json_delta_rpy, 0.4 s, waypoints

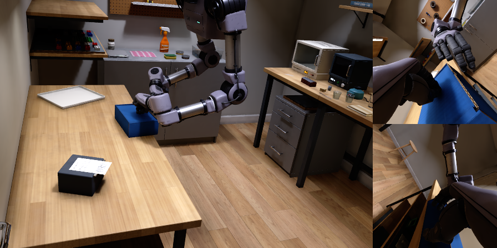R 220 -31 870, 41 38 -83, -18 92 34, 53, tips 15 13 124, 24 81 125, 5 81 125, -11 40 66, -27 38 59. L 302 25 900, 26 -47 -84, 2 88 -48, 0, tips 14 -48 122, 21 -53 126, 5 -50 125, -12 -43 56, -28 -40 50. Base. Camera 652 1407 1485, -36 -84 -40, -93 34 11

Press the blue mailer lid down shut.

{"right": {"position": {"x": 0.2, "y": 5.3, "z": -11.1}, "rotation": {"roll": -2.7, "pitch": -1.6, "yaw": 1.0}, "grip": 0.62, "thumb": {"thumb_x": 0.0, "thumb_y": -4.3, "thumb_z": 0.0}, "index": {"index_x": -0.2, "index_y": 2.8, "index_z": 0.0}, "middle": {"middle_x": 0.0, "middle_y": 2.7, "middle_z": 0.0}, "ring": {"ring_x": -0.2, "ring_y": 0.4, "ring_z": -0.3}, "little": {"little_x": -0.3, "little_y": 0.3, "little_z": 0.6}}, "left": {"position": {"x": 0.2, "y": -1.0, "z": -2.0}, "thumb": {"thumb_x": 2.1, "thumb_y": -7.4, "thumb_z": -3.9}, "index": {"index_x": -1.0, "index_y": 9.9, "index_z": -4.0}, "middle": {"middle_x": 0.0, "middle_y": 6.2, "middle_z": -3.9}, "ring": {"ring_x": 0.0, "ring_y": -1.0, "ring_z": -2.0}, "little": {"little_x": 0.0, "little_y": -1.0, "little_z": -1.1}}}
